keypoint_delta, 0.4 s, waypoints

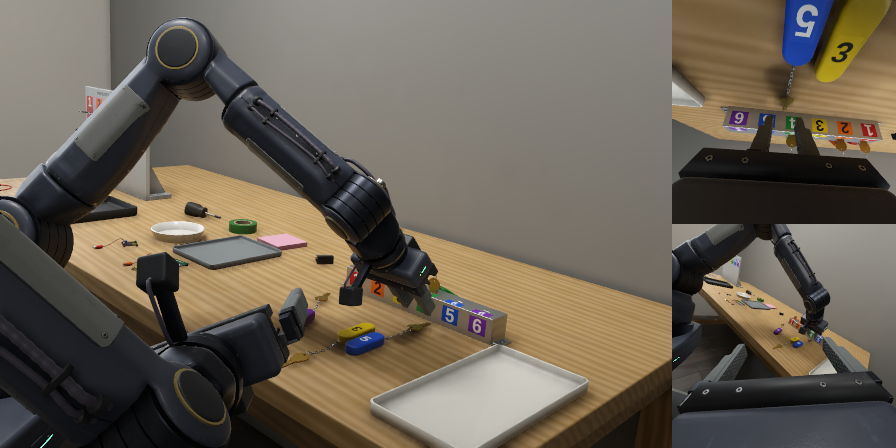R -75 254 611, 9 7 99, 90 -43 -5, 110. L 144 359 985, 47 73 50, -73 0 69, 30. Camera 405, 2 24 97, 100 -6 0

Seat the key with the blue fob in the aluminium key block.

R500500500500500500500500500 L500505501500501499500501499
